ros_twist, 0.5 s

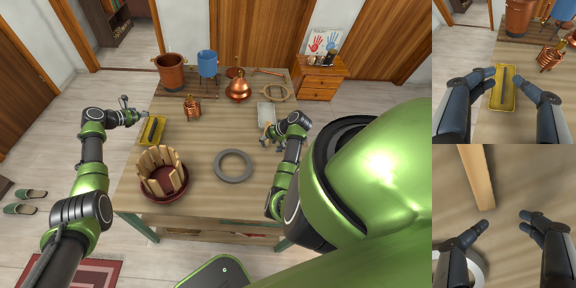R 440 -582 802, 4 -11 -99, -77 -64 4, 52, tips 0 -35 145, 12 34 147, -12 34 147. L 835 -86 969, 69 -43 -58, -55 -84 -4, 28, tips 0 23 145, 12 -22 147, -12 -22 146. Base. Head -32 53. Camera 98 -42 1593, 51 -32 -80, -53 -85 0

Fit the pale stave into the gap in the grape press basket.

right_twist: {linear: {x: 0.006, y: -0.008, z: 0.003}, angular: {x: 0.07, y: 0.03, z: 0.00}}
right_gripper: {position: 0.052}
right_thumb: {thumb_x: 0.000, thumb_y: 0.000, thumb_z: 0.000}
right_index: {index_x: 0.000, index_y: 0.000, index_z: 0.000}
right_middle: {middle_x: 0.000, middle_y: 0.000, middle_z: 0.000}
left_twist: {linear: {x: 0.000, y: 0.000, z: 0.000}, angular: {x: 0.00, y: 0.00, z: 0.00}}
left_gripper: {position: 0.028}
left_thumb: {thumb_x: 0.000, thumb_y: 0.000, thumb_z: 0.000}
left_index: {index_x: 0.000, index_y: 0.000, index_z: 0.000}
left_middle: {middle_x: 0.000, middle_y: 0.000, middle_z: 0.000}
cmd_vel: {linear: {x: 0.000, y: 0.000}, angular: {z: 0.000}}
head: {pan: 0.00, tilt: 0.00}
